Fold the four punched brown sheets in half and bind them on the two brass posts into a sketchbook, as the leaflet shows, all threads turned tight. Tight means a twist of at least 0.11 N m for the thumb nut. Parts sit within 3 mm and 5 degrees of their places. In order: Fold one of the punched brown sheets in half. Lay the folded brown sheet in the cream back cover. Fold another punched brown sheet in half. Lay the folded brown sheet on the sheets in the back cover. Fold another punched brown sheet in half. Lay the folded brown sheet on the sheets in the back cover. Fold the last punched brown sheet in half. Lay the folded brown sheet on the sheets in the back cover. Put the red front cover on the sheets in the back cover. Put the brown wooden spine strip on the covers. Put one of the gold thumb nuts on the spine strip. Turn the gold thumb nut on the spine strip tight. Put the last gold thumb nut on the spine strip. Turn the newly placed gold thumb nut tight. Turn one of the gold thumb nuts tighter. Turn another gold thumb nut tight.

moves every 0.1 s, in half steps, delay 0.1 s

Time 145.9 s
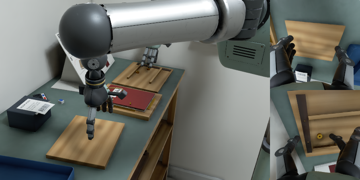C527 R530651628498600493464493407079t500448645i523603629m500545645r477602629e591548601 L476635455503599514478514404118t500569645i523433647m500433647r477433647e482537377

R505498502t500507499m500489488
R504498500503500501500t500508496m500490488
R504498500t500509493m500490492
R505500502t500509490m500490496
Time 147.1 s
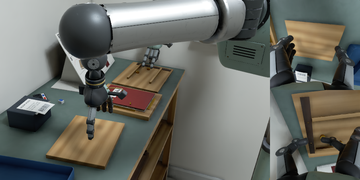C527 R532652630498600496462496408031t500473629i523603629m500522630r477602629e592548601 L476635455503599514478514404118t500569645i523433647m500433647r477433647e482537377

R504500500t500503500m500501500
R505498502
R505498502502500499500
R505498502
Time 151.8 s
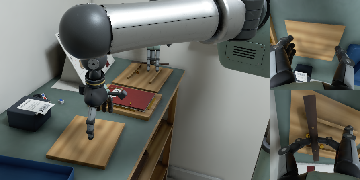C527 R527649615499600498516499401016t500480629i523587641m500514630r477587641e591543602 L476635455503599514478514404118t500569645i523433647m500433647r477433647e482537377

R475494438500434500500
R474494437501432502500
R474494437501432502500
R474494437501434502500
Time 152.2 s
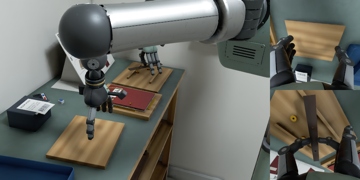C527 R520648602500600499563499422016t500480629i523587641m500514630r477587641e585539599 L476635455503599514478514404118t500569645i523433647m500433647r477433647e482537377

R474494437500432500500
R474496437500432500500
R474496437500432500500
R474498437500432500500e449484474
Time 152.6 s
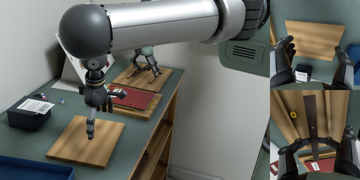C527 R514647588500600499593500463016t500480629i523587641m500514630r477587641e576537595 L476635455503599514478514404118t500569645i523433647m500433647r477433647e482537377

R472496438501434502500
R474496437501434502500
R474498437500432500500
R475498438500432500500
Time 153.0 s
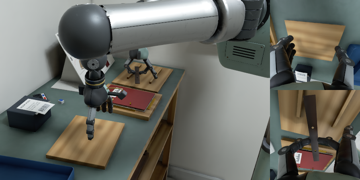C527 R508647574500600501599500514016t500480629i523587641m500514630r477587641e566534589 L476635455503599514478514404118t500569645i523433647m500433647r477433647e482537377

R475498438500434500500
R474500437500432500500
R474500437502434499500
R473498435502434499500
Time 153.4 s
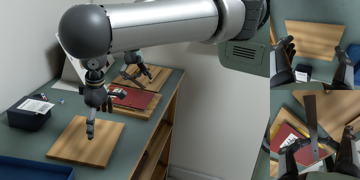C527 R501647560500600501579499562016t500480629i523587641m500514630r477587641e557532580 L476635455503599514478514404118t500569645i523433647m500433647r477433647e482537377

R470500430499434498500
R467500425499438498500
R466502418500446500500
R464502415500470500500
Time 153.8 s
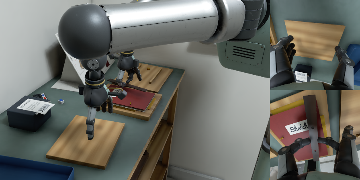C527 R494647544501600502541498591016t500480629i523587641m500514630r477587641e546531567 L476635455503599514478514404118t500569645i523433647m500433647r477433647e482537377

R464502415500490500500
R479500445
hold
hold
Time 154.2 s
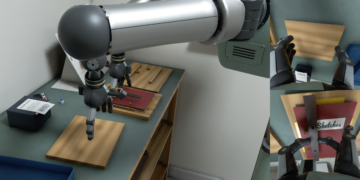C527 R487648530501600503533497594016t500480629i523587641m500514630r477587641e540533558 L475635455503599514478514404118t500569645i523433647m500433647r477433647e482537377

R504498503
hold
hold
R510504481506500499500
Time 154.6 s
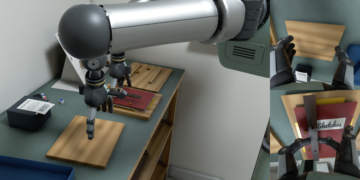C527 R487648530501600502533497594016t500480629i523587641m500514630r477587641e541533558 L476635455503599514478514404118t500569645i523433647m500433647r477433647e482537377

R517510465514500497500
R518510467511500496500
R511506475508502498500
R508504486
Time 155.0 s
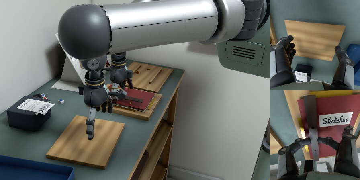C527 R490650524503599510533490594016t500480629i523587641m500514630r477587641e537535550 L476635455503599514478514404118t500569645i523433647m500433647r477433647e482537377

R508504489
R506506494
R503506498
R503506501
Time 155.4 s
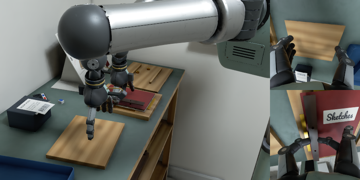C527 R491651522503599511534489593016t500480629i523587641m500514630r477587641e537536549 L476635455503599514478514404118t500569645i523433647m500433647r477433647e482537377

R503506501t500504498m500496499
R504508500
R504508500
hold
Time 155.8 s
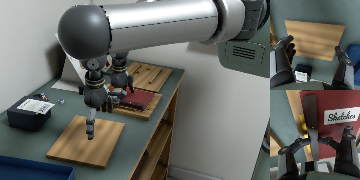C527 R491653522503599511534489594016t500481628i523587641m500514631r477587641e537537549 L476635455503599514478514404118t500569645i523433647m500433647r477433647e482537377

Rm500494498
hold
hold
hold
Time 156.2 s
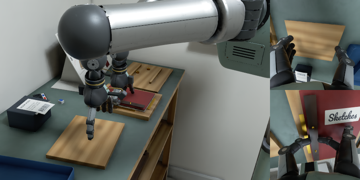C527 R491653522503599511534489594016t500481628i523587641m500514631r477587641e537537549 L476635455503599514478514404118t500569645i523433647m500433647r477433647e482537377

hold
R504498503
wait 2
Rt500503499i500503498m500495498
R503498501502500499500t500501499i500501499m500498499
Rt500499500i500501500m500501500
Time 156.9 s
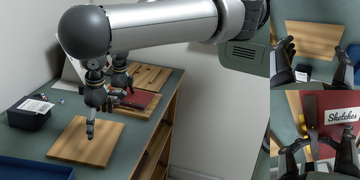C527 R491653522503599511534489594016t500481629i523587641m500514632r477587641e536537548 L476635455503599514478514404118t500569645i523433647m500433647r477433647e482537377

R503498501502500499500
R503498498502500499500t500499500m500502500
Rt500498500i500501500m500502500
R502498499503500501500t500496500i500507496m500506499r500507496
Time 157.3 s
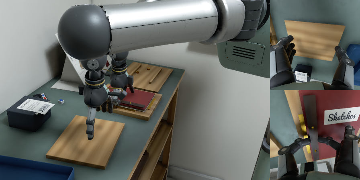C527 R491653522504599512533487593018t500480629i523587641m500515632r477587641e536537547 L476635455503599514478514404118t500569645i523433647m500433647r477433647e482537377

Rt500494500i500509493m500507499r500510493
R503498501500500500500t500496500i500507495r500512491
Rt500499501i500510492
Rt500501501m500501500r500507494
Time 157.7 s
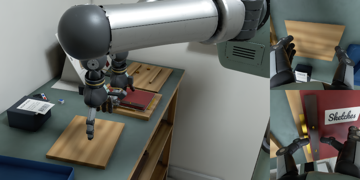C527 R491653521504599513533486593028t500475628i523594636m500521631r477595635e536537547 L476635455503599514478514404118t500569645i523433647m500433647r477433647e482537377

R505490497498500501500i500505496
R510482494i500504496m500499500
R513482502498500501500t500501500i500503497
R514488513
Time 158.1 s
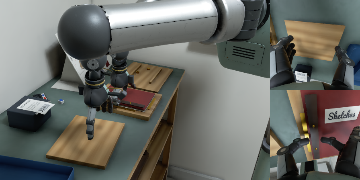C527 R492651521504599512533487593028t500476629i523601630m500522631r477602630e537535549 L476635455503599514478514404118t500569645i523433647m500433647r477433647e482537377

R513496523
R512502525
R509508516
R505510504
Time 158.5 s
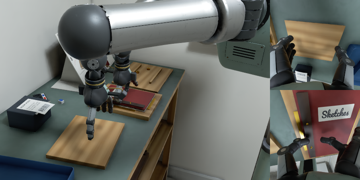C527 R494651525504599512533487593027t500477629i523602629m500521631r477602629e538535553 L476635455503599514478514404118t500569645i523433647m500433647r477433647e482537377

R501510497
R501510497
hold
R503498501
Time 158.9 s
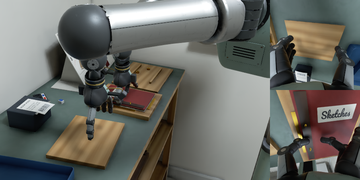C527 R493653525504599512533488593026t500477628i523602629m500521631r477602629e538536552 L476635455503599514478514404118t500569645i523433647m500433647r477433647e482537377

R504474503
R507450508500502500500
R517456539498510501500
R528474571498520501500
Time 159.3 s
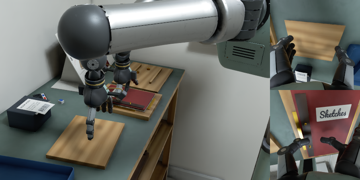C527 R494647526504599512535488593026t500477629i523602629m500521631r477602629e540531557 L475635455503599514478514404118t500569645i523433647m500433647r477433647e482537377

R535490595498526501500
R535498600497528502500
R536500601497528502500
R535500600499528503500
